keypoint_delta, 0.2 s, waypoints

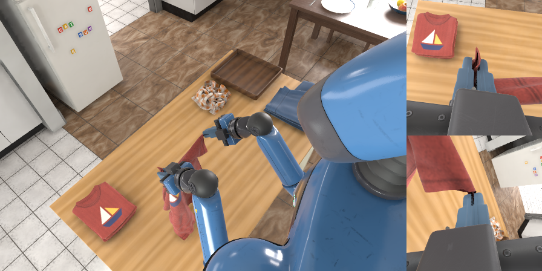R -4 828 628, -70 62 35, -38 -73 57, 2. L -146 826 464, -59 64 49, 68 5 74, 8. Base. Camera 1213, -2 80 60, 100 2 0

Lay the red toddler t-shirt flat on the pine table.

R498502499503505496500499502 L499501499496500496502500502
